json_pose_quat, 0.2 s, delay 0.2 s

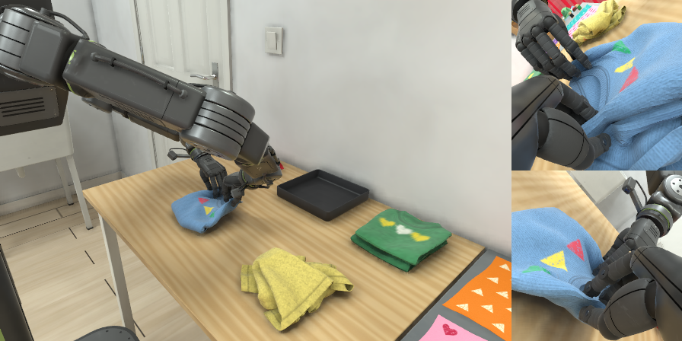R 464 -178 817, 9 22 -97, -2 98 22, 0, tips 15 35 103, 23 47 106, 4 48 105, -11 41 103, -23 42 92. L 478 -61 789, 1 -21 -98, -1 98 -21, 1, tips 14 -38 101, 17 -52 106, 3 -50 105, -11 -47 102, -23 -47 92. Base. Camera -44 -885 1311, 58 70 -42, 77 -64 -1
{"right": {"position": [0.464, -0.178, 0.817], "rotation": [0.045, -0.003, 0.993, 0.109], "gripper": 0.000, "thumb": [0.015, 0.035, 0.103], "index": [0.023, 0.047, 0.106], "middle": [0.004, 0.048, 0.105], "ring": [-0.011, 0.041, 0.103], "little": [-0.023, 0.042, 0.092]}, "left": {"position": [0.478, -0.061, 0.789], "rotation": [0.003, -0.005, 0.994, -0.106], "gripper": 0.001, "thumb": [0.014, -0.038, 0.101], "index": [0.017, -0.052, 0.106], "middle": [0.003, -0.050, 0.105], "ring": [-0.011, -0.047, 0.102], "little": [-0.023, -0.047, 0.092]}, "base": [0.000, 0.000, 0.000]}

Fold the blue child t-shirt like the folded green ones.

{"right": {"rotation": [0.045, -0.004, 0.993, 0.109], "thumb": [0.016, 0.057, 0.092], "index": [0.016, 0.032, 0.099], "middle": [0.004, 0.040, 0.101]}, "left": {"position": [0.478, -0.058, 0.790], "rotation": [0.003, -0.005, 0.994, -0.107], "gripper": 0.023, "thumb": [0.012, -0.021, 0.105], "index": [0.018, -0.055, 0.106], "middle": [0.003, -0.055, 0.105], "ring": [-0.011, -0.055, 0.102], "little": [-0.023, -0.056, 0.092]}}
